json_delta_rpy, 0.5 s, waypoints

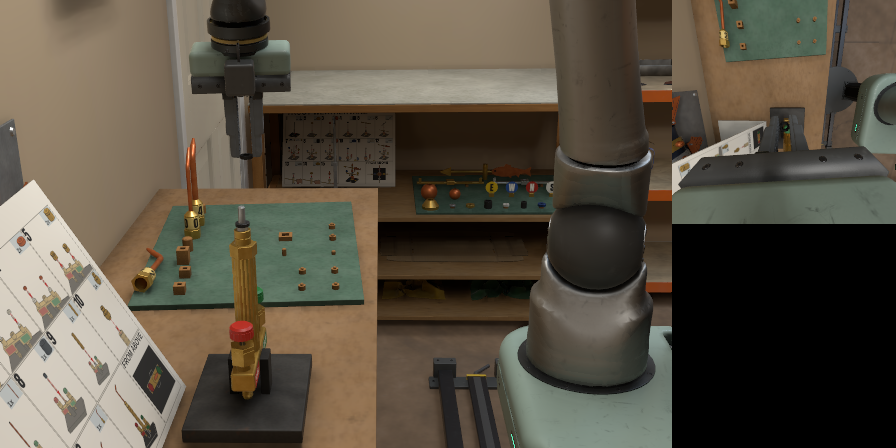R 454 -20 278, 1 -14 -99, -100 -10 0, 14. Base. Camera 291 985 549, 5 -94 -35, -100 -5 -2

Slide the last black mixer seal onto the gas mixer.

{"arm": {"position": {"x": -10.1, "y": 106.7, "z": -1.5}, "rotation": {"roll": -0.1, "pitch": 0.1, "yaw": -4.8}, "grip": 0.00}, "base": {"forward": 0.0, "left": -0.4, "turn_left": 0.0}}
